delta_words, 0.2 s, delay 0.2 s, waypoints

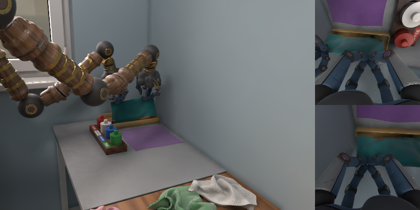R -43 400 1451, -6 89 46, -95 -19 26, 8, tips 0 -15 175, 13 -2 174, -1 12 174, -12 0 173. L -193 400 1371, 17 94 31, -28 34 -90, 5, tips 0 13 177, 10 1 174, 0 -11 176, -12 0 176. Base. Camera 1341, 1 30 96, 100 -3 0

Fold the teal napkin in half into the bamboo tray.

R left 3 down 3 away 5 tipaway 0 close 8t500501499i496502497m501496497r503500497 L left 5 down 3 away 6 tipaway 0 close 5t500495497i494499497m500507495r509501495 B500500500
